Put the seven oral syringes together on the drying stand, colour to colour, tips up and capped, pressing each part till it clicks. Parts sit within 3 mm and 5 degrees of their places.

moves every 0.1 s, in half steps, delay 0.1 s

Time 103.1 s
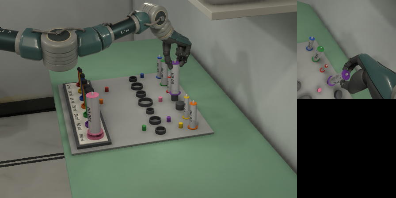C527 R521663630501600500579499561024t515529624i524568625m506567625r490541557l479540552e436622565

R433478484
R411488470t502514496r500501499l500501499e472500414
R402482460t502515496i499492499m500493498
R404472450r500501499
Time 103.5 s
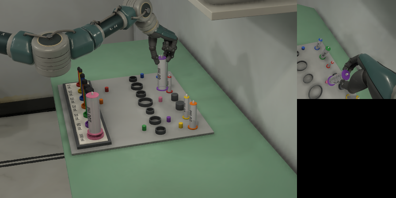C527 R508658625501600500579499561024t515529624i524568625m506567625r490542556l478541551e433620553

R409466443i499492498
R415460439
R418456438
R419456435
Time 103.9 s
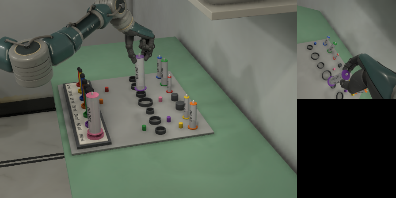C527 R489651614501600500579499561023t515529624i524568625m506567625r490543556l478541551e424619535

R422454434e438476427
R423454432
R424452434
R427454436
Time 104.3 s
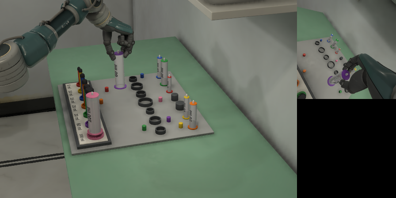C527 R474642600501600500579499561023t515529624i524568625m506567625r490543556l478541551e411615520

R433458443
R449468456
R466478472
R484488487
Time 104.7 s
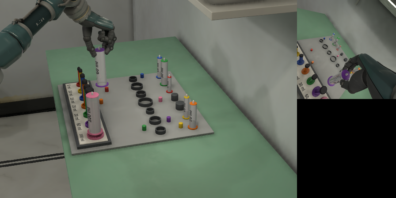C527 R462634589501600501579499561023t515529624i524568625m506567625r490543556l478541551e398612511

R493494497
hold
hold
R487498499
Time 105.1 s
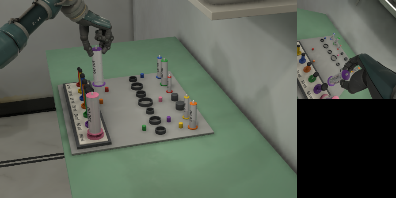C527 R460633588501600500579499561023t515529624i524568625m506567625r490543556l478541551e396611509

R477500497
R467502495
R464504493
R471504496
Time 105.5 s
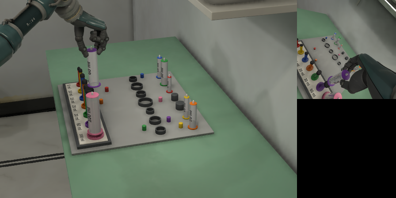C527 R456634587501600500579499561023t515529624i524568625m506567625r490543556l478541551e393611508

R481506498
R491512501
R497520501
R499526502
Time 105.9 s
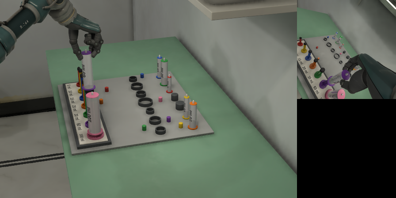C527 R453636586501600500579499561023t515529624i524568625m506567625r490543556l478541551e389612506

R497532501502500501500
R498542499
R498554499502500501500
R499562502
